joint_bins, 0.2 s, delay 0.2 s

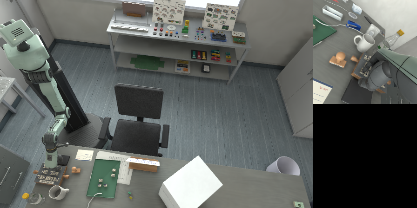R joints 24 3 124 -11 -97 16, 489 -198 74, -7 6 -100, 72 -69 -9, 14, tips 20 33 149, 20 79 150, 8 52 89, -13 49 79. Torso joints 578. Base. Camera 1165 103 1500, -43 35 -84, 57 82 5

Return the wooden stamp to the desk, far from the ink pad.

138 134 128 133 130 118 31 128 128 128 128 128 128 128 128 128 128 128 128 128 128 128 128
